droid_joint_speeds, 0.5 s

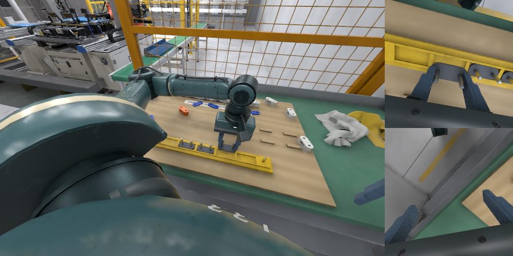R joints 98 40 -84 114 -79 98 -105, 394 -134 178, 0 0 -100, 0 100 0, 110. L joints 72 57 -72 123 84 -98 100, 374 216 82, 0 0 -100, -57 82 0, 45. Torso joints 366. Base. Head 50 44. Camera 82 63 458, 46 55 -69, 77 -64 0

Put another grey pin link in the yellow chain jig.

[0.00, 0.00, 0.00, 0.00, 0.00, 0.00, 0.00, 0.00, -0.02, 0.00, -0.02, 0.00, -0.03, 0.03, 0.00, 0.68, -0.001, 0.000, 0.000, 0.000, 0.00, 0.00]
